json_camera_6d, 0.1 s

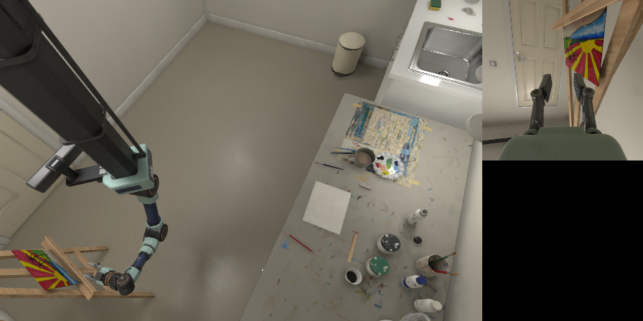R -741 537 1313, -91 -13 39, -26 92 -30, 40. Base. Camera 1451, -7 -48 -87
{"arm": {"position": [-0.741, 0.537, 1.313], "rotation": [0.324, 0.370, 0.871, -0.255, 0.920, -0.296], "gripper": 0.040}, "base": [0.000, 0.000, 0.000]}

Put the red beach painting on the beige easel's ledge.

{"done": true}
